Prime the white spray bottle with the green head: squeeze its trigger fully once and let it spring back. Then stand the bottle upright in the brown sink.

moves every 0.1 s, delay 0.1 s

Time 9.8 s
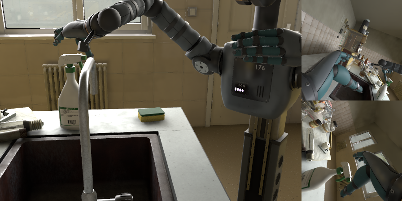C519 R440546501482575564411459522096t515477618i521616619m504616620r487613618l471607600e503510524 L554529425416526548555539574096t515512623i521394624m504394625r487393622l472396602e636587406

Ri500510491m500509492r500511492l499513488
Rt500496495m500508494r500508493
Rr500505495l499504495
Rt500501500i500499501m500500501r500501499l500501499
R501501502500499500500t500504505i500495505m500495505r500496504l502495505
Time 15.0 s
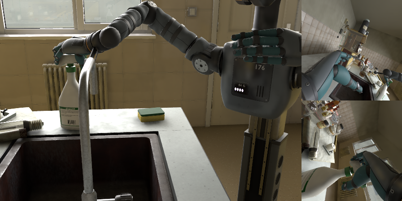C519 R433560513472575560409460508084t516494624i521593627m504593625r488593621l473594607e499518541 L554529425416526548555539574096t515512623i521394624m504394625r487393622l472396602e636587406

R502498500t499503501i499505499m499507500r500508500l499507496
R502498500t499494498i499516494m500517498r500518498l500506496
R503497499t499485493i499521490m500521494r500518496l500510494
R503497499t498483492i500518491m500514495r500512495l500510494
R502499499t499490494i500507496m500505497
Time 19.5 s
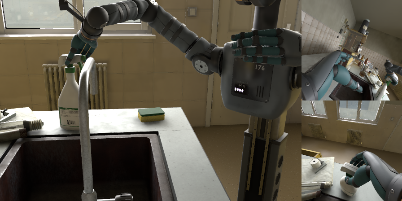C519 R433554512445583507500492600045t515517624i521577625m504577625r487578622l472579609e500515536 L554529425416526548555539574096t515512623i521394624m504394625r487393622l472396602e636587406

R501502501493505503500
R501501501496503502500
hold
hold
Rt500502500i500498500m500497500r500497500l500496500
Rt500505500i500495500m500495500r500495500l500494500
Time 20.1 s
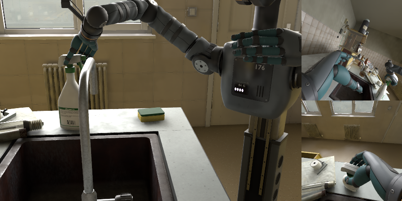C519 R433555512442581504507500600045t515517624i521577625m504577625r487578622l472579609e499516537 L554529425416526548555539574096t515512623i521394624m504394625r487393622l472396602e636587406

Rm500495500r500495500l500494500
Rt500504500i500495500m500495500r500495500l500494500
Rt500503500i500496500m500495500r500495500l500494500
Rt500503500i500496500m500495500r500495500l500495500
Rt499504500i500496500m500495500r500495500l500495500
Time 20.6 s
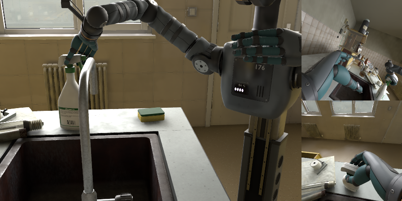C519 R433555512442581504507500600033t516522624i521570625m504570625r488570622l472570609e499516537 L554529425416526548555539574096t515512623i521394624m504394625r487393622l472396602e636587406

Rt499504500i500495500m500495500r500495500l500495500
Rt500504500i500495500m500501500r500495500l501495500
Rt500504500i500495500m500502500r500494500l501495500
Rt500504500i501500500r500494500l500495500
Rt500504499i500497499m500498499r500498500l500499500
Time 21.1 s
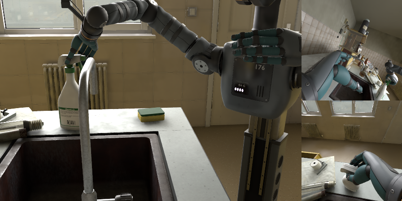C519 R433555512442581504507500600023t515527624i521565626m504567625r488562622l473562609e500516537 L554529425416526548555539574096t515512623i521394624m504394625r487393622l472396602e636587406

Rt501516495i499490497m500494498l500501500
Rt503526490i499483494m500492497
Rt504529488i499481493m500492497
R502494500i499480493m501491497r500499500
R502489500
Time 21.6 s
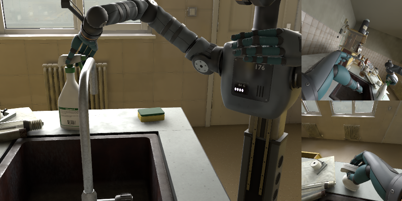C519 R433555512442581504507500600018t515532623i521565625m504565625r487560622l472561609e499516537 L554529425416526548555539574096t515512623i521394624m504394625r487393622l472396602e636587406

R502482500
R503477500t505527489
R504477500
R504481501
R503488501
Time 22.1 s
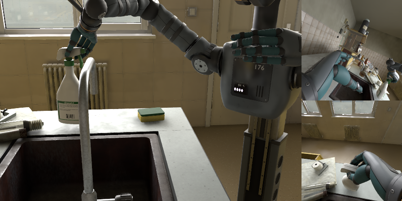C519 R433547512442581504507500600018t514532623i520565626m504565625r487559622l472561609e501513536 L554529425416526548555539574096t515512623i521394624m504394625r487393622l472396602e636587406

L502500500
hold
hold
R504497494500496501500
R505496486500492501500
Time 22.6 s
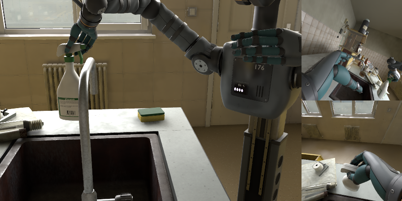C519 R433545512442581504507500600018t514532623i520565626m504565625r487559622l472561609e502512535 L554529425416526548555539574096t515512623i521394624m504394625r487393622l472396602e636587406

R507495480500488500500
R508495475500485500500
R508495471500483500500t507527489i500480493m500490496
R508495470500482500500
R509496469500481500500
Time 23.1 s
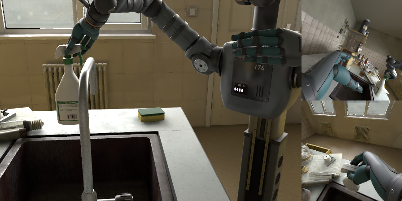C519 R435544500442581491484500599018t514532623i520565626m504565625r487559622l472561609e503511535 L554529425416526548555539574096t515512623i521394624m504394625r487393622l472396602e636587406

R508496469500481501500
R508496468499481501500
R508497467499482500500
R509499467500482500500e496503493
R509500466500481500500
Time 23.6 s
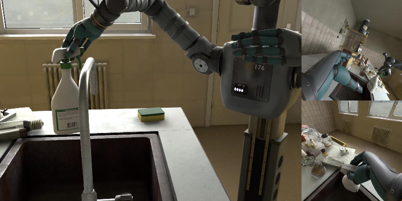C519 R438544481449581471450500587018t515531624i520565626m504565625r487559622l472561609e504510534 L554529425416526548555539574096t515512623i521394624m504394625r487393622l472396602e636587406

R508506467500481500500
R507513469500482500500
R506527474499484500500
R505539482499487500500
R503547492500491500500
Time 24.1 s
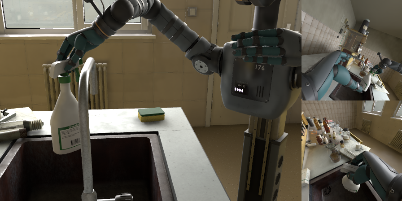C519 R442552462462581456424500565018t515531624i520565626m504565625r487559622l472561609e501513532 L554529425416526548555539574096t515512623i521394624m504394625r487393622l472396602e636587406

R502549498500495500500e487518499
R502550501499497500500
R502550502
R502547502500499501500
R502543501
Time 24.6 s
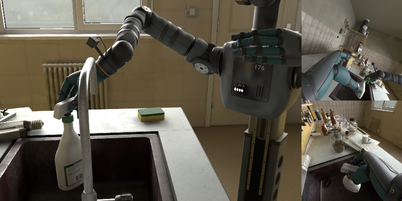C519 R442580460467581452418501557018t515531624i520565626m504565625r487559622l472561609e494522531 L554529425416526548555539574096t515512623i521394624m504394625r487393622l472396602e636586406

R502536501
R502529502500500500500
R502520501
R502513501
R502507501
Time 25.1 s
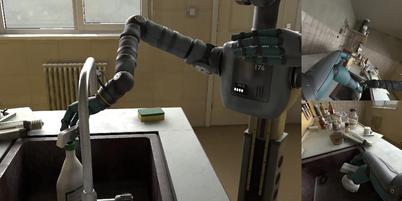C519 R442601460467581451417500556018t515531624i520565626m504564625r487559622l472561609e490529526 L554529425416526548555539574096t515512623i521394624m504394625r487393622l472396602e636586406

R502503501
hold
R502499501t504527489i500479492
hold
hold
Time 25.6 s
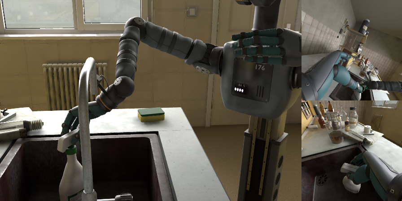C519 R443603460467581451417500557018t515531624i520565626m504564625r487559622l472561609e490530524 L554529425416526548555539574096t515512623i521394624m504394625r487393622l472396602e636587406

R501500501t502514496i500489497m500495498
R501499501t501500500i499500500m500499500
Rt500499500i499501500m500501500r500501500l500501500
Rt500499500i500502500m500502500r500502500l500502500
Rt500499500i500502500m500503500r500503500l500503500
R501499501t500498500i500503500m500503500r500504500l500504500
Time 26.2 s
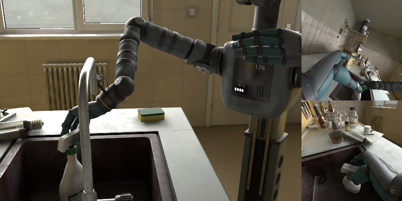C519 R443603460467581451417500556022t515528624i520566626m504566625r487560622l472562609e490530524 L554529425416526548555539574096t515512623i521394624m504394625r487393622l472396602e636587406

R503493504t500491500i500507500m500508500r500511500l500512500e500500506
R506485508t501484499i501512499m500513500r500515500l499515500
R507475510t501479499i501515499m500516500r500519500l499518500
R508469510t500482500i501516500m500517500r500520499l501517499
R507463509t500485500i500516500m500517500r500519500l501516497
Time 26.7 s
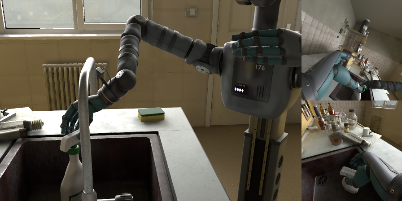C519 R444597462467581451417500556053t515512624i521580625m503580625r487577622l471580609e491528530 L554529425416526548555539574096t515512623i521394624m504394625r487393622l472396602e636587406

R505460507t500492501i500511500m500511500r500513500
R504463505m501504500l500505498
R503467504
R502473502
R501479501
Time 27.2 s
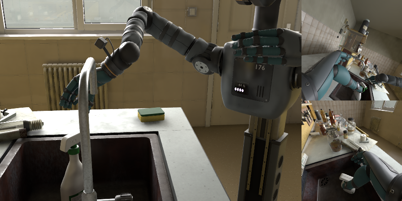C519 R447577466467581451417500556083t515497625i521596625m504596625r487597622l472597606e496522538 L554529425416526548555539574096t515512623i521394624m504394625r487393622l472396602e636587406

R501488501
hold
hold
hold
hold
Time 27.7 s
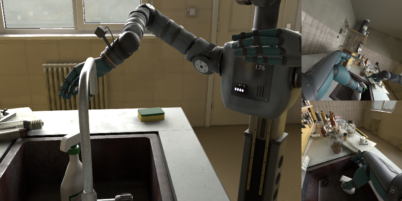C519 R447572466467581452418500557083t515498625i521596625m504596625r487597622l472597606e497520539 L554529425416526548555539574096t515512623i521394624m504394625r487393622l472396602e636587406

hold
hold
hold
hold
hold
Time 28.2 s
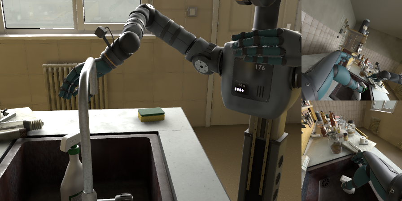C519 R447572466467581452418500557083t515498625i521596625m504596625r487597622l472597606e497520539 L554529425416526548555539574096t515512623i521394624m504394625r487393622l472396602e636587406

done
